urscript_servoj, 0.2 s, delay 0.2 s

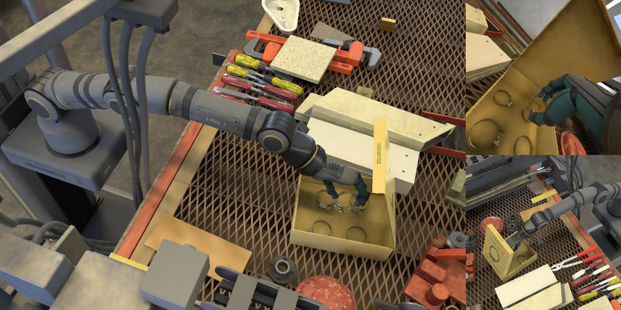R joints 5 59 10 37 -16 29 9, 774 -14 94, 33 -2 -94, 94 -6 33, 35, tips 13 14 104, 18 61 105, 4 62 106. Torso joints 502. Camera 713 -517 846, -21 56 -80, 94 35 0
servoj([0.0928, 1.0231, 0.1757, 0.6453, -0.2757, 0.5058, 0.1493])
rq_move(146)
set_thumb([0.013, 0.014, 0.104])
set_index([0.018, 0.061, 0.105])
set_middle([0.004, 0.062, 0.106])
set_torso([0.502])

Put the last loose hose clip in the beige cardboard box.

servoj([0.0917, 1.0875, 0.1576, 0.6975, -0.2773, 0.4216, 0.1678])
rq_move(194)
set_thumb([0.013, 0.022, 0.103])
set_index([0.018, 0.057, 0.105])
set_middle([0.003, 0.058, 0.105])
